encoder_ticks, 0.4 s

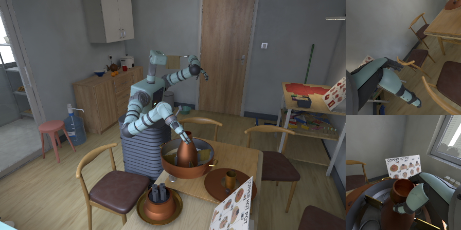R joints 32 71 17 96 81 -101 104, 558 -528 1075, 48 31 -82, 53 -84 0, 47, tips 9 11 104, 17 68 105, 3 72 105. L joints 125 16 88 123 35 144 9, 351 444 1128, 0 1 -100, -100 9 0, 81, tips 13 10 103, 18 -89 104, 3 -90 105. Torso joints 205. Base. Camera 876 -1447 1658, -36 83 -42, 92 39 -1
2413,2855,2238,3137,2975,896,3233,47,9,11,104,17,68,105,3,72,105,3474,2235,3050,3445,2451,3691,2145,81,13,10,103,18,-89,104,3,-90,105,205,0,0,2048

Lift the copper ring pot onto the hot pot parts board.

2562,2816,2068,3183,2944,822,3393,32,17,53,88,17,41,98,4,54,101,3474,2237,3052,3447,2452,3690,2142,81,13,10,103,18,-89,104,3,-90,105,206,0,0,2048
